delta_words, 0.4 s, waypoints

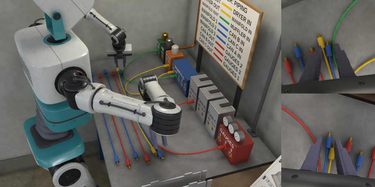R 78 902 840, 18 91 -38, -91 1 -41, 29. L -115 902 1446, -2 90 43, 100 0 6, 29. Base. Camera 1815, 0 61 79, 100 0 0

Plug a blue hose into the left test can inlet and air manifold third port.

R left 1 down 1 near 5 tipaway 0 L left 2 down 1 near 2 tipaway 0 B501500500
